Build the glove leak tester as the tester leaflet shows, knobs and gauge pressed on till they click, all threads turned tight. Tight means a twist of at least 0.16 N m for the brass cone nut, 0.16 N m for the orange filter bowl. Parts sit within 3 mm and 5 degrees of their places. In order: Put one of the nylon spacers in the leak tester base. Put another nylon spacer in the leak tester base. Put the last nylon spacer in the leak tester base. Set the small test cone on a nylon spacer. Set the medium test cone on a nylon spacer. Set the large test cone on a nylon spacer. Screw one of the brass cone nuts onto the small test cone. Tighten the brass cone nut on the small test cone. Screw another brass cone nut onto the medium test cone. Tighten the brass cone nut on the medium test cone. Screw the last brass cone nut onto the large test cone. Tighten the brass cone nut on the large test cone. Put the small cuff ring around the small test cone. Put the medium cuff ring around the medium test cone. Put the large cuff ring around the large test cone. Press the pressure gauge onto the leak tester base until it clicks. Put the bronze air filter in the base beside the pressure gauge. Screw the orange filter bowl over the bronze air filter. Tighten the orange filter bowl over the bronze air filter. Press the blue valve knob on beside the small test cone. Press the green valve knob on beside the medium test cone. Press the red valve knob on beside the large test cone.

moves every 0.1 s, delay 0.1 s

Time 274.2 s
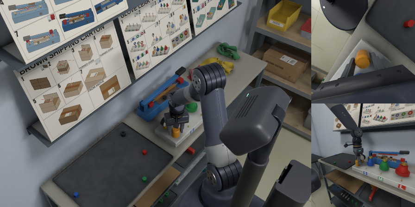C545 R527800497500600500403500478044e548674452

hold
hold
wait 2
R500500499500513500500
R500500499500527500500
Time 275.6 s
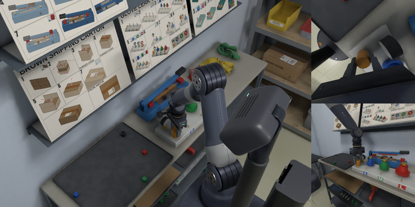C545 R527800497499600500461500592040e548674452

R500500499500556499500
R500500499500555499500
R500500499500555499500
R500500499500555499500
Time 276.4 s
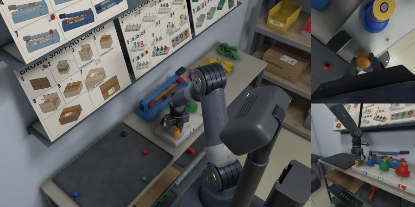C545 R527800497500600501596500528040e548673451

R500500499499555500500
R500500499499556500500
R501500499499555500500
R501500499499556500500
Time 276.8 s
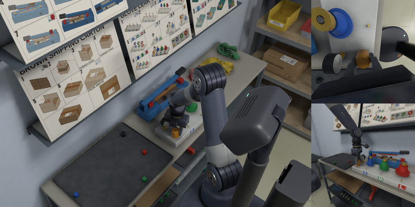C545 R527800497500600501586501449040e548673451

R501500499499556500500
R501500499499555500500
R501500499499554500500
R501500499499556500500
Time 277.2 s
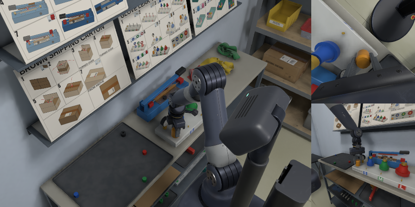C545 R527800497500600501520501402040e548674451

R501500499499556500500
R501500499500554500500
R501500499500544500500
R501500499500533500500
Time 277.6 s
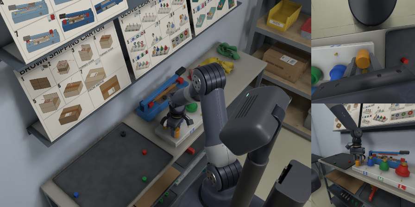C545 R527800497500600500449500414040e548674452

R501500499500519500500
R501500499500506500513
hold
hold
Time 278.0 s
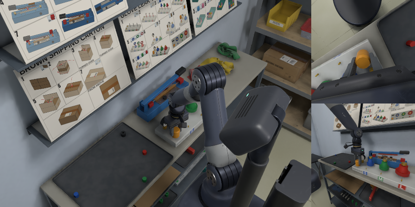C545 R527800497500600500419500442040e548674452

R500499500
R500499500500498500500
R500499500500488500500
R500500500500475501500
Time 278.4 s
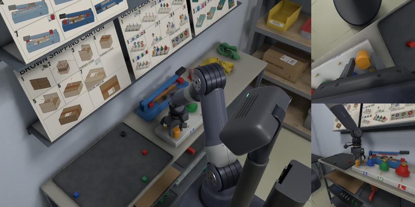C545 R527800497500600500419500441053e548674452

R500500500500461501500
R501500500500451500500
R500499500500446500500
R500499500500446500500
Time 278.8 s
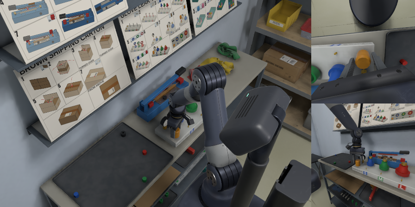C545 R527800497500600500461500408053e548674452

R500499499500445500500
R501500499500446500500
R501500500500447500500
R501500500500446500500
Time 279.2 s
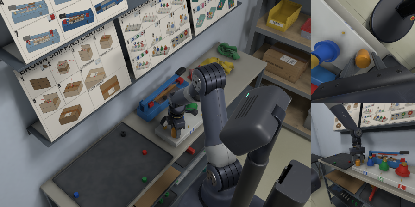C545 R527800497500600500541500409053e548674451

R500500500499446500500
R500499500499446500500
R500499500500446501500
R501500499500446501500
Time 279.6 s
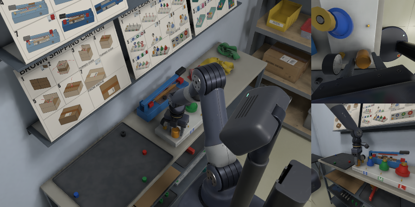C545 R527800497500600500595500468053e548674452

R501500499500446500500
R500500500500446500500
R500499500500446500500
R501500500500445500500
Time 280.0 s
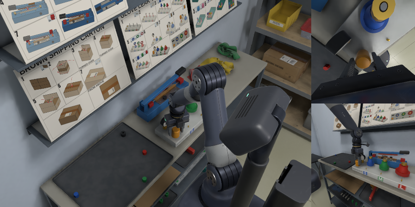C545 R527800497500600500593500537053e548674452

R501500499500446500500
R500500499500447500500
R500499500500447500500
R500499500500446500500
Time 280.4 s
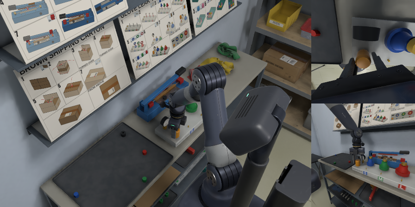C545 R527800497500600500536500593053e548674452

R501500500500446500500
R501500500500446501500
R500499499500447501500
R500499499500447500500
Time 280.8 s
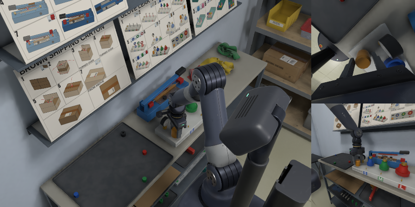C545 R527800497500600500456500590053e548674452

R500500500500445500500
R501500500500447500500
R501500500500456500500
R500499500500468500500
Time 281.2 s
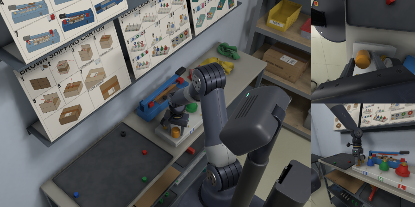C545 R527800497500600500405500530053e548674452

R500499500500482500500
hold
R501500499
R501500499500500500477
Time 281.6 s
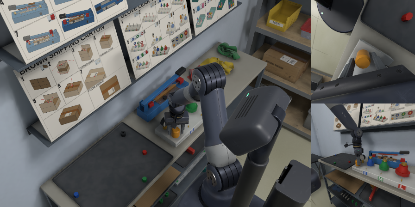C545 R527800497500600500400500490053e548674452

hold
hold
hold
hold
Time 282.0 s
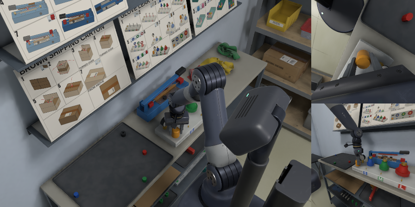C545 R527800497501600500401500490041e548674452

hold
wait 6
R501499500500513500500
R501500500500527500500
R501500500500540500500
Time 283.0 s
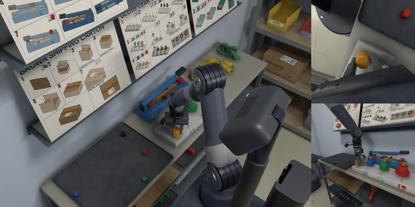C545 R527800497500600500400500498040e548674452

R501500500500549500500
R501500500501553500500
R501499500501553500500
R502499500500553500500
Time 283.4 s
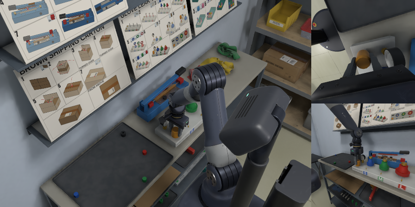C545 R527800497500600500428500569040e548674452

R502499500500555500500
R502499500500555499500
R502499500500553499500
R502499500500553499500
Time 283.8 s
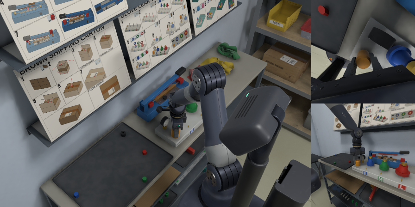C545 R527800497499600500501500600040e548674452

R502499499500554499500
R502499499500555499500
R502499499500554499500
R502499499500553499500
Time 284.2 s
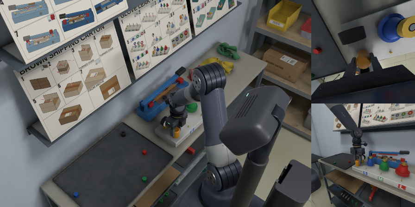C545 R527800497499600500567500574040e548674452

R502499499499554499500
R502500499499555499500
R501500499499555499500
R501499499499555499500
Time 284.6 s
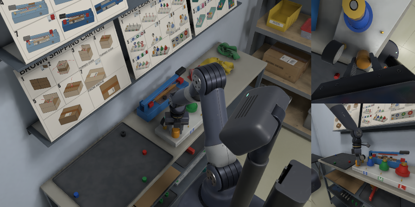C545 R527800497499600501600501503040e548674452

R501499499499554499500
R501500499499553500500
R501500499499554500500
R501500499499555500500
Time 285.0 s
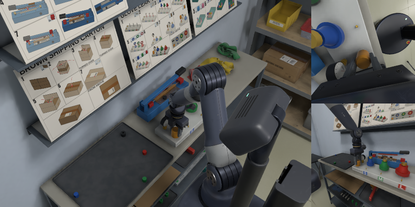C545 R528800497500600501563501423040e548674452

R501500499499555500500
R501500499499554500500
R500500499499555500500
R500500499499554500500
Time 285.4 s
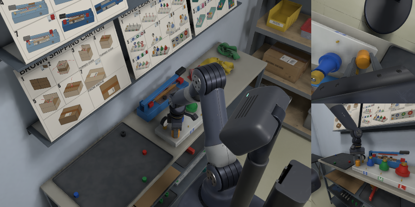C545 R528800497500600501486501401040e548674452

R500500500499552500500
R501500500499543500500
R501500500500533500500
R501499500500518500500
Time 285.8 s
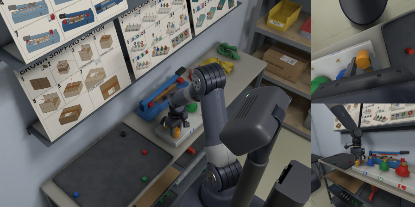C545 R528801497500600500429501430040e548674452

R501499500500506501513
hold
hold
R500500500
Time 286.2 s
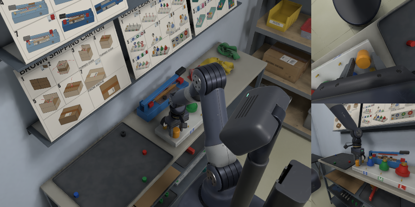C545 R528800497500600500418500442053e548674452

R500500500500498500500
R500500500500487500500
R500500499500474500500
R500499499500461500500
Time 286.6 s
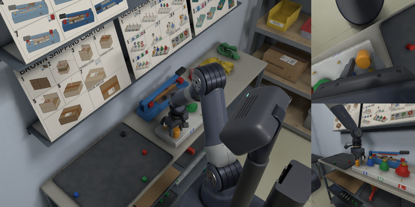C545 R528801497500600500427500432053e548674452

R500499500500451500500
R501500500500446500500
R501500499500446500500
R501499499500446500500
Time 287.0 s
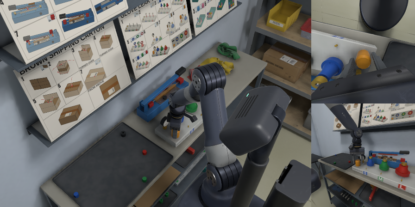C545 R528801497500600500491500400053e548674452

R500499500500446500500
R500500500500445500500
R500500500499446500500
R501500500499447500500
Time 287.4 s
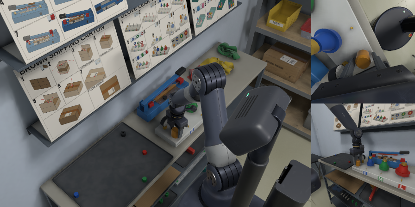C545 R528800497500600500567500425053e548674452

R501500500500446500500
R500500499500445501500
R500499499500446500500
R501499500500446500500
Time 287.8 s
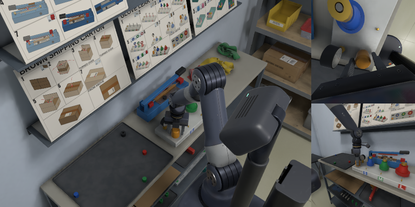C545 R528801497500600500599500487053e548674452

R500499500500446500500
R500500500500446500500
R500500499500446500500
R501500499500447500500
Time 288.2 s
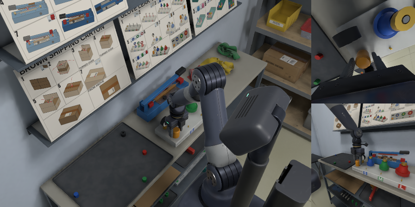C545 R527800497500600500577500564053e548674452

R501499500500447500500
R501499500500447500500
R500500500500446500500
R500500500500446500500
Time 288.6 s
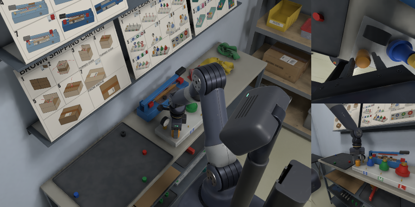C545 R528800497500600500506500600053e548674452

R500500500500445500500
R501499499499446500500
R501499499499446500500
R500500500500446501500
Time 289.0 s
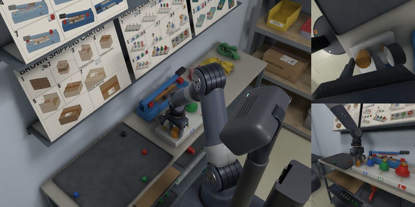C545 R528800497500600500424501566053e548674452

R500500500500448501500
R501500500500457500500
R501499500500467500500
R500499499500482500500
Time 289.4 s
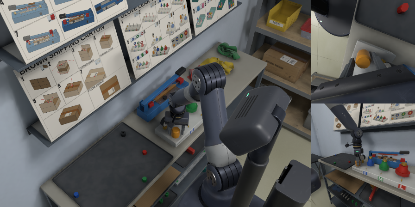C545 R528801497500600500400500501053e548674452

hold
R500500500500499500500
R501500500500500500477
hold
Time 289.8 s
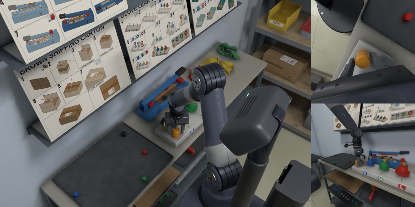C545 R527800497500600500401500490053e548674452

hold
hold
hold
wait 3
R501500500500513500500
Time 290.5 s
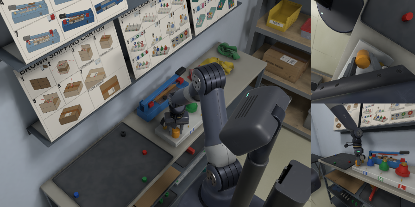C545 R527800497500600500400500490040e548674452

R501500500500527500500
R501500500501539500500
R501500500501549500500
R501500500500554500500
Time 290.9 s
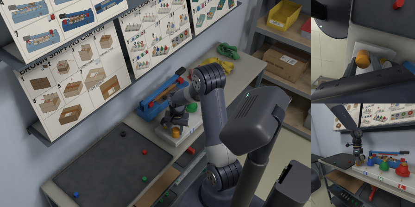C545 R527801497500600500403500525040e548674452

R501500500500554500500
R501500500501553499500
R501500500500554499500
R501500500500555499500
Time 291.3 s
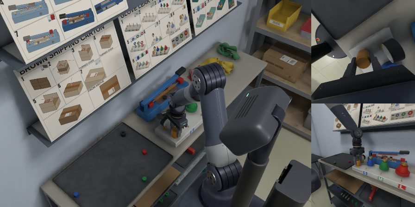C545 R527801497500600500451500587040e548674452

R501500500500554499500
R501500500500554499500
R501500500500554499500
R501500499500554499500
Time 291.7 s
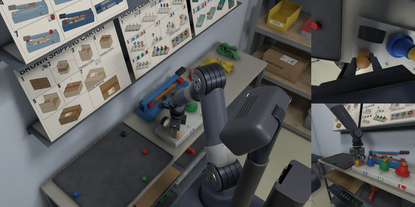C545 R527801497499600500522500598040e548674452

R501500499500555499500
R501500499499553499500
R501500499499553499500
R501500499499553499500
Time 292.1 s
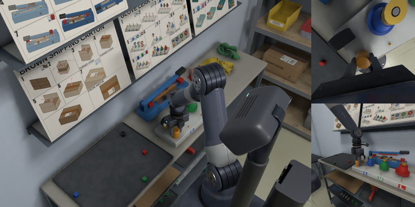C545 R527801497499600501591500542040e548674452

R501500499499554499500
R501500499499554499500
R501500499499554500500
R501500499499554500500
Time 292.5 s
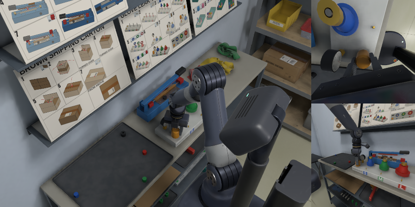C545 R527801497500600501593501463040e548674452

R501500499499554500500
R501500499499555500500
R501500499499553500500
R501500499499554500500
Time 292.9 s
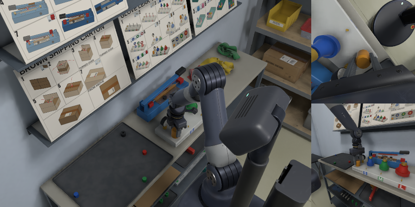C545 R527801497500600501537501407040e548674452

R501500499499553500500
R501500499499554500500
R501500499499553500500
R501500499500545500500
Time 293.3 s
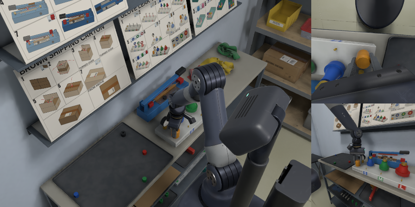C545 R527801497500600500458501409040e548674452

R501500500500533500500
R501500500500519500500
R501500500500506500513
hold
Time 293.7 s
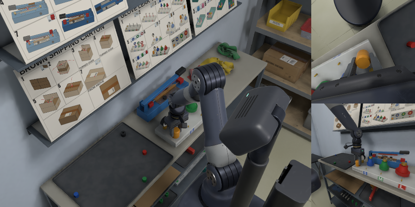C545 R527801497500600500419501442040e548674452

hold
hold
R500499499500498501500
R500499499500487501500
